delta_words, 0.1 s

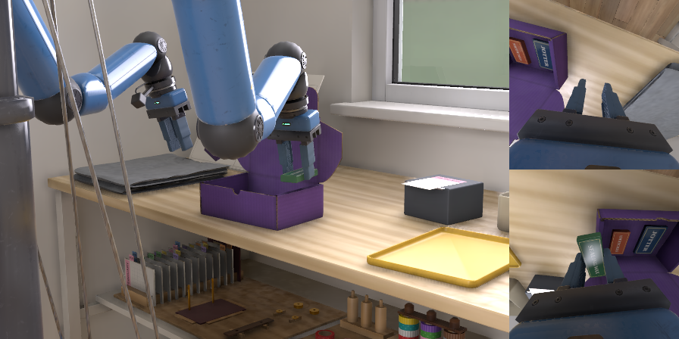R 83 283 1500, 12 98 19, -87 1 50, 35. L -172 259 1716, 26 96 8, -73 14 67, 32. Base. Camera 1166, 0 18 98, 100 1 0

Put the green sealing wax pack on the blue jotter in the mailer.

R left 41 down 1 away 42 cw 8 close 2 L right 0 tipaway 0 B500500500
